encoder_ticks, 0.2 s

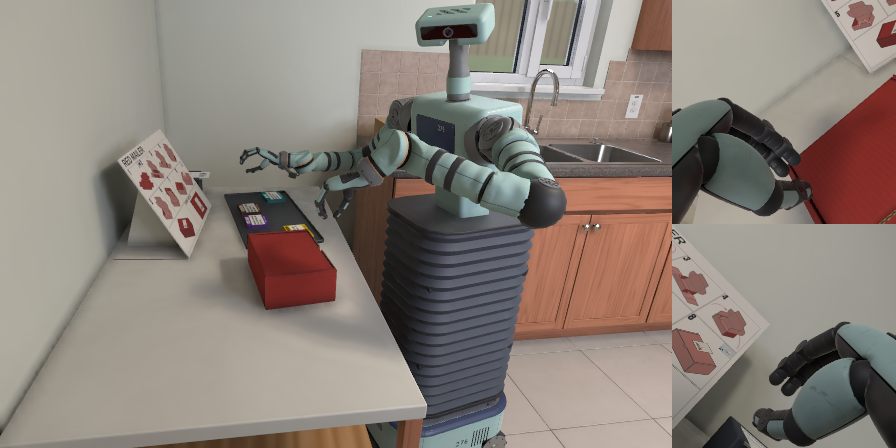R joints 0 50 3 107 -35 -28 97, 537 -469 939, 83 -19 -53, 52 -12 85, 22, tips 13 22 104, 18 57 105, 3 58 105. L joints 47 73 -29 125 78 -74 75, 505 213 1004, 14 -24 -96, -97 16 -18, 14, tips 12 -26 105, 17 -52 106, 4 -52 105. Torso joints 229. Base. Camera 891 1115 1359, -38 -85 -36, -92 39 5
2043,2617,2077,3267,1651,1730,3153,22,13,22,104,18,57,105,3,58,105,2578,2879,1719,3469,2932,1212,2901,14,12,-26,105,17,-52,106,4,-52,105,229,0,0,2048

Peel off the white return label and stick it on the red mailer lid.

2078,2610,2122,3146,1567,1858,3178,23,13,21,104,18,58,105,3,57,105,2577,2878,1718,3468,2931,1213,2900,14,12,-26,105,17,-52,106,4,-52,105,230,0,0,2048
